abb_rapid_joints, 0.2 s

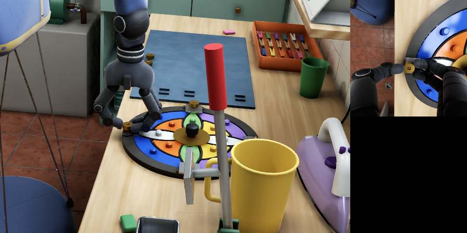R joints 119 65 -125 126 -76 4 139, 577 -415 863, -1 0 -100, 99 14 -1, 19, tips 0 -22 158, 15 19 159, -15 20 159. Torso joints 613. Base. Camera 869 -1579 1522, -14 88 -46, 98 19 7
MoveAbsJ [118.7,65.2,-125.4,126.0,-76.1,4.3,139.4], vmax, fine, tool0;
g_MoveTo 18.8;
Set_thumb [0.0,-21.9,158.3];
Set_index [15.2,19.2,159.1];
Set_middle [-15.2,19.7,159.1];
Set_torso [613.1];
Set_base [0.0,0.0,0.0];

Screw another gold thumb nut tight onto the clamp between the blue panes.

MoveAbsJ [119.2,65.0,-126.0,125.9,-76.0,4.5,114.8], vmax, fine, tool0;
Set_thumb [0.0,-21.1,158.1];
Set_index [15.2,19.0,159.1];
Set_middle [-15.2,20.0,159.1];
Set_base [0.0,0.1,0.0];
